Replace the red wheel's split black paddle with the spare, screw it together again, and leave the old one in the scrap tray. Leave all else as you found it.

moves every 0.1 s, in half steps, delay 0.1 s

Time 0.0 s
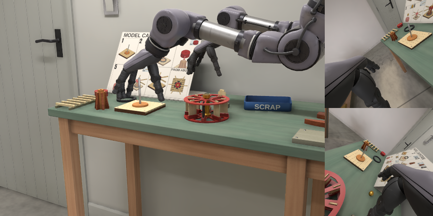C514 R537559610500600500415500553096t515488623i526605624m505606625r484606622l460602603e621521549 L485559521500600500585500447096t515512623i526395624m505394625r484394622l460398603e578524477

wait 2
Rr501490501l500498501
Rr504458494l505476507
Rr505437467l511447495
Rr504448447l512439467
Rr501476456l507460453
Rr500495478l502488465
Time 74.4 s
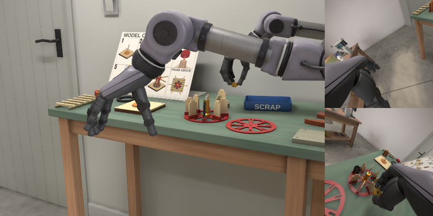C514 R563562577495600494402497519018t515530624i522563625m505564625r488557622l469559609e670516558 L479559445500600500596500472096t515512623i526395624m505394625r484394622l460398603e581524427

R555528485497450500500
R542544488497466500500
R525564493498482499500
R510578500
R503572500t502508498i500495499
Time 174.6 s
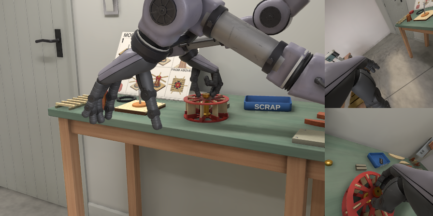C514 R534571574500600499591501541031t514524624i523570625m505570625r489540566l473538559e577512518 L484549427500600500585500447096t515512623i526394624m505394625r484394622l460398603e575531394

R498500499502390501500
R500500500502392501500
R501500498502390501500
R500500500502390501500
R500500500502390501500
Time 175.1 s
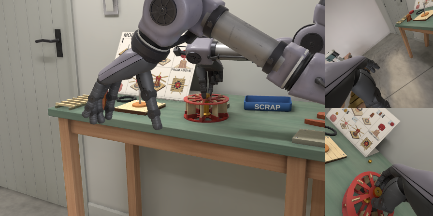C514 R534571574501600499513501599031t514524624i523570625m505570625r489540566l473538559e600527506 L484549427500600500585500447096t515512623i526394624m505394625r484394622l460398603e575531394

R501500498500388503500
R502500501500390503500
R502498501500392503500
R500498500499390502500
R500500500499388502500
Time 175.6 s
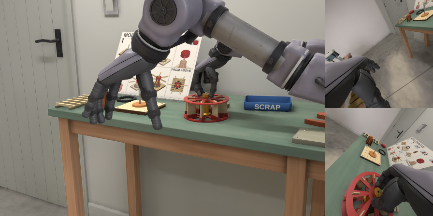C514 R535571573502600501421501561031t514524624i523570625m505570625r489540566l473538559e622529515 L484549427500600500585500447096t515512623i526394624m505394625r484394622l460398603e575531394

R499498502498392503500
R499498502496392502500
R500498503497390500500
R500496503497390500500
R500496503497390500500
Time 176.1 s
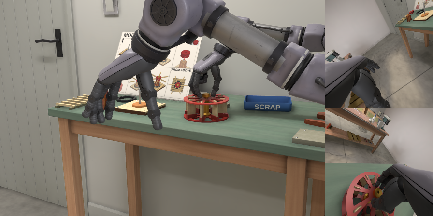C514 R535571574501600502406502465031t514524624i523570625m505570625r489540566l473538559e622521538 L484549427500600500585500447096t515512623i526394624m505394625r484394622l460398603e575531394

R498496503496388502500
R498496503497390500500
R499498502498392499500
R499498502498390499500t501503500i500498500m500497500
R497498500497388498500t501504500i500496500m500495500
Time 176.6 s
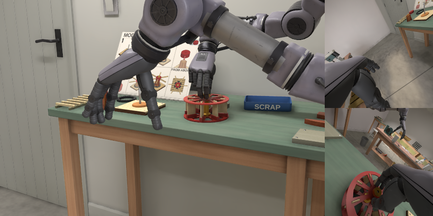C514 R535571574499600501483501401030t515525624i523570625m505569625r489540566l473538559e592508544 L484549427500600500585500447096t515512623i526394624m505394625r484394622l460398603e575531394

R496496499498404496500
R498496496500426497500t500503500i500496500m500495500
R500498497501452498500t500503500i500496500m500496500
R501498498501478498500
R500498500t500499500i500501500m500499500
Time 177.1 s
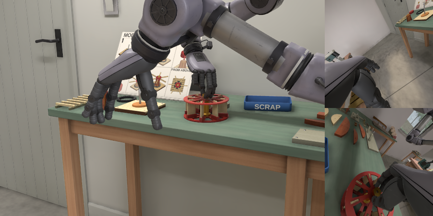C514 R535571574499600500541501409020t515529624i522565625m505563625r489540566l473538559e572494542 L484549427500600500585500447096t515512623i526394624m505394625r484394622l460398603e575531394

Rt500504499i500499499m500498499r500500499
Rt501509498i500497499m500496498r500500497l500500497
Ri500496499
Rt500506499m500497499r500500497
R500500500498506499500m500496499r500500497l500500498
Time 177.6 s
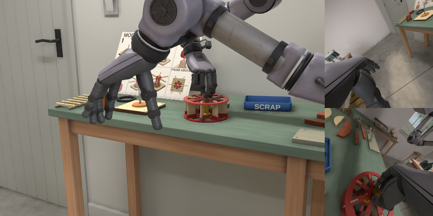C514 R535571574500600500541501409019t515530624i522565625m505562625r489540563l473538556e572494541 L484549427500600500585500447096t515512623i526394624m505394625r484394622l460398603e575531394

R500502500498518499500t500507499l500500498
R500502500500532500500t501508498i500496500r500500497l500500498
R502504501500544500500
R502504501500560500500t501509498i500495499m500495498r500501497l500501498
R502504501500576500500t501510498m500494498r500501497l500501498
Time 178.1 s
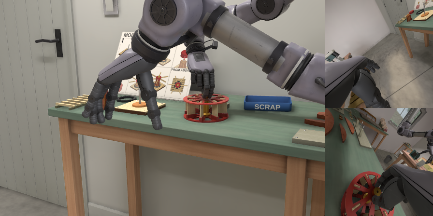C514 R535571574500600500508500400018t515530624i522565626m505562625r488541559l473538554e582502543 L484549427500600500585500447096t515512623i526394624m505394625r484394622l460398603e575531394

R503504502502588501500t501510497i500494498l500501498
R503504502500602503500r500501498l500501498
R504504501499608502500
R504502501499610502500
R503504500499610502500
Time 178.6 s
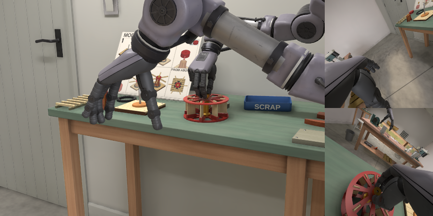C514 R535571575501600501425501434018t515531624i522565625m505562625r488542556l472540551e613517543 L484549427500600500585500447096t515512623i526394624m505394625r484394622l460398603e575531394

R504504501500610503500
R503502500502612501500
R503502500502610501500
R503504500502612501500
R503504500502608501500
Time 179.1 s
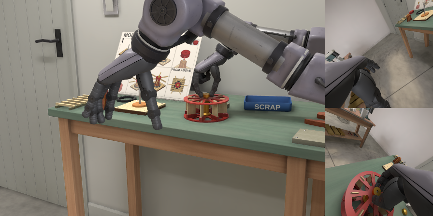C514 R535571575500600500405501530018t515530624i522564625m505562625r488542556l472540551e627527525 L484549427500600500585500447096t515512623i526394624m505394625r484394622l460398603e575531394

R502502497500610500500
R502502497501612498500
R501502498502610497500
R501502498502610497500
R501502498501608498500
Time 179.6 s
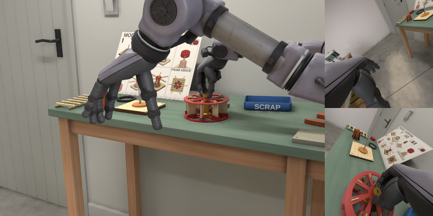C514 R535571574500600499476501597018t515530624i522564625m505562625r488542556l472540551e610529507 L484549427500600500585500447096t515512623i526394624m505394625r484394622l460398603e575531394

R500502497501610498500
R500502497501612498500
R500502497501610498500
R500502497500608497500
R498502499500610497500
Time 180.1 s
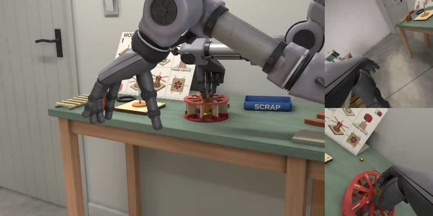C514 R535571574499600500571501570018t515530624i522564625m505562625r488542556l472540551e586520512 L484549427500600500585500447096t515512623i526394624m505394625r484394622l460398603e575531394

R498502499498608499500
R498500499498608499500
R498498499498598499500t500505499i500497499m500497499
R500498497498574499500t500499500i500499500m500499500
R501498498497548500500i500501500m500501500
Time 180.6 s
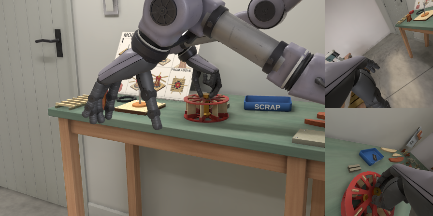C514 R535571574500600501599500487019t515529624i522565625m505562625r488542556l472540551e569501527 L484549427500600500585500447096t515512623i526394624m505394625r484394622l460398603e575531394

R500498500497522500500
Rt501500500i500501500m500501500
Rt500499500i500502500m500502500
Rt500496500i500504500m500504500
hold
